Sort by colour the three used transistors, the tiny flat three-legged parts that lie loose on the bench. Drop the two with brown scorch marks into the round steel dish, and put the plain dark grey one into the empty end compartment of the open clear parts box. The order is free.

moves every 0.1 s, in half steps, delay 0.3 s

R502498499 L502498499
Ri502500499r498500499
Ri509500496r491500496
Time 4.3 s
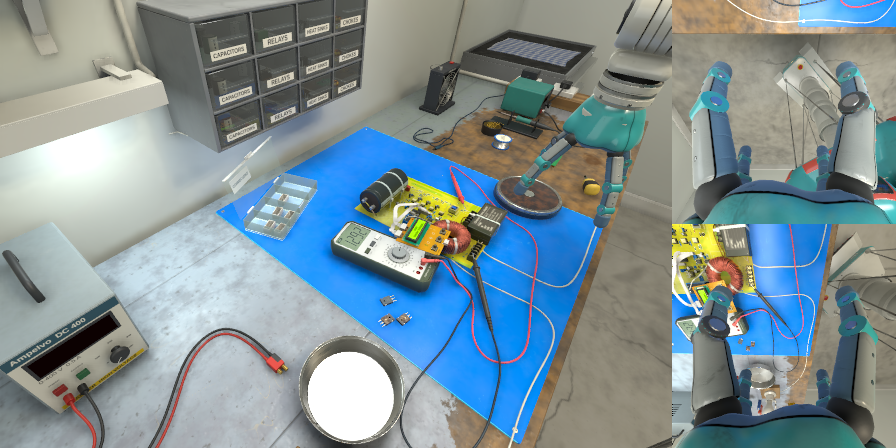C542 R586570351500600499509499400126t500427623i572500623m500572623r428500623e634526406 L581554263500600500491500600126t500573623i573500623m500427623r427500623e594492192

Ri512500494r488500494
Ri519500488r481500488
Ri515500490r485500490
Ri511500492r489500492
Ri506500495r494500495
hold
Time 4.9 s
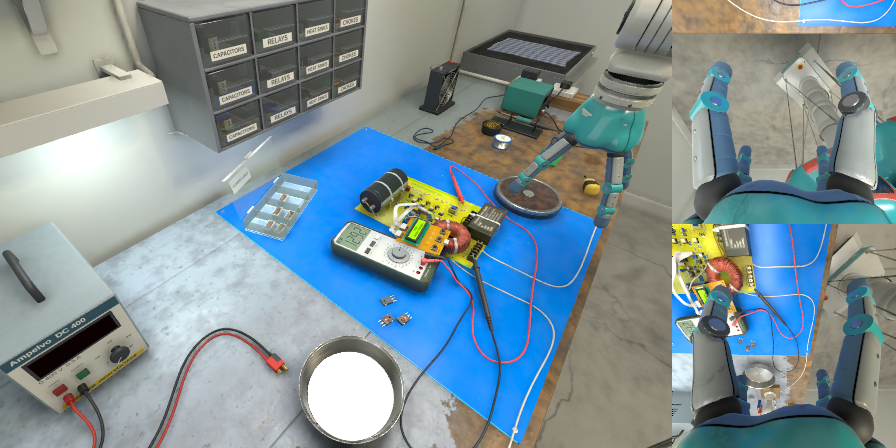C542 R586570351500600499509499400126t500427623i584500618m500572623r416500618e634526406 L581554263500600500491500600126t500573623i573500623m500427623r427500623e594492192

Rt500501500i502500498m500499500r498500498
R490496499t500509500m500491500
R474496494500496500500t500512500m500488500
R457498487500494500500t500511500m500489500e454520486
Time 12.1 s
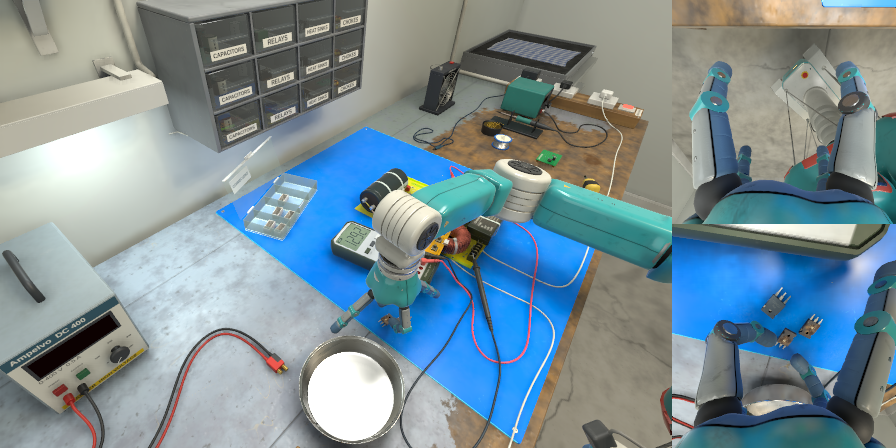C542 R526627334500600500537500407026t500481611i597500608m500519611r404500609e583590377 L581614263500600500491500600126t500573623i573500623m500427623r427500623e583563191

R503506501
R502506499
R504506498500502500500
R504508498
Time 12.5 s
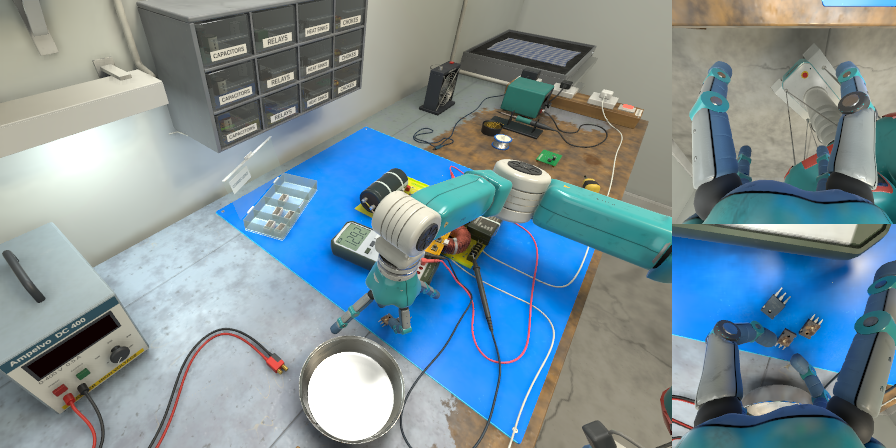C542 R526627334500600500537500407026t500481611i597500608m500519611r404500609e583590377 L581614263500600500491500600126t500573623i573500623m500427623r427500623e583563191

R502508499501502502500
R500508500
R501508502
R503508501
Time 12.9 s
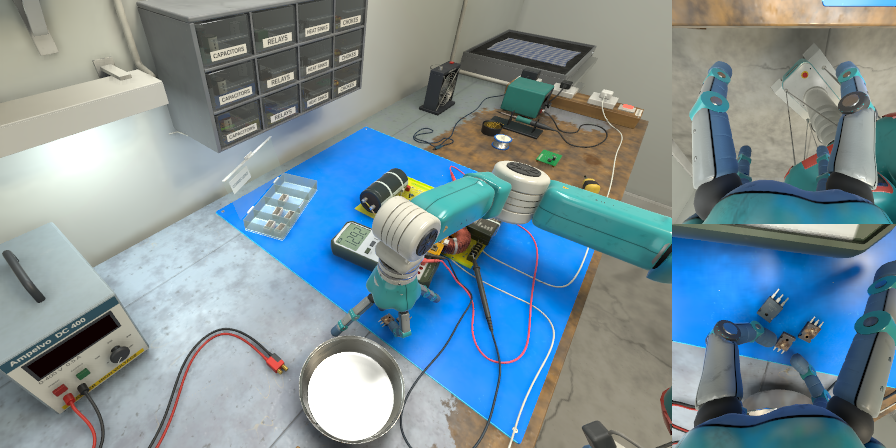C542 R526629334500600500536500407026t500481611i597500608m500519611r404500609e583591377 L581614263500600500491500600126t500573623i573500623m500427623r427500623e583563191

R502506499
R502496499t500499500
hold
hold
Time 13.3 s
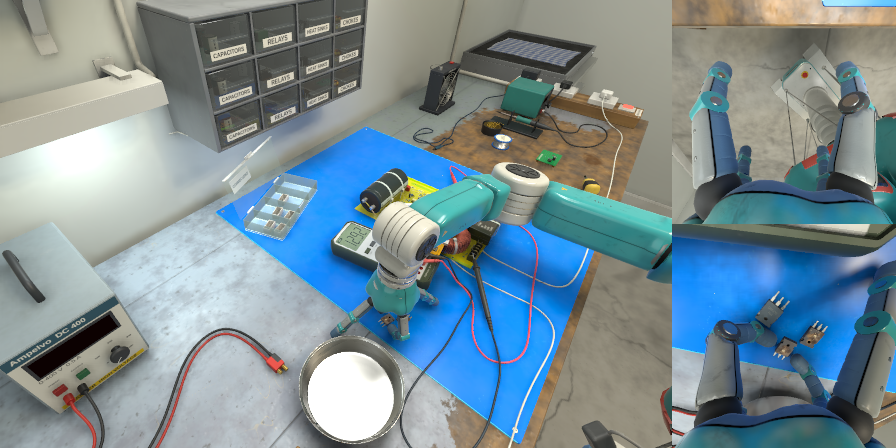C542 R526632334500600500535500406025t500481611i597500608m500519611r404500609e584592377 L581614263500600500491500600126t500573623i573500623m500427623r427500623e583563191

hold
hold
hold
hold
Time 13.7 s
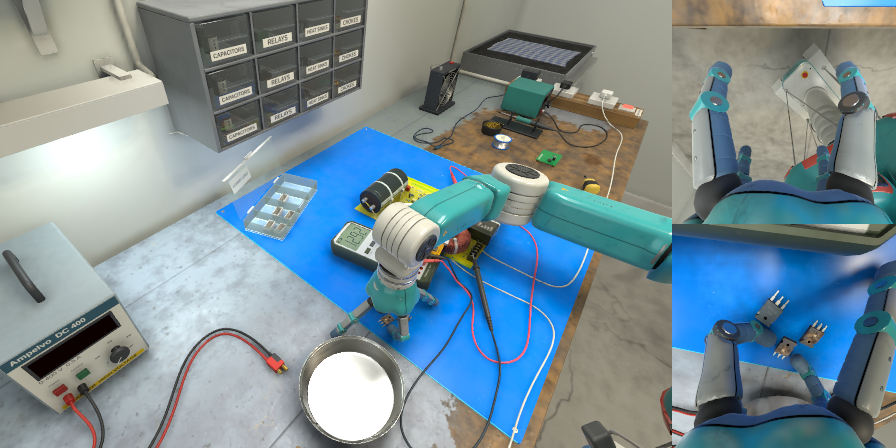C542 R526632334500600500535500406026t500480611i597500608m500519611r404500609e583592377 L581614263500600500491500600126t500573623i573500623m500427623r427500623e583563191

Rt500504500m500496500
Rt500505500m500495500
Rt500505500m500495500
Rt500504500m500495500
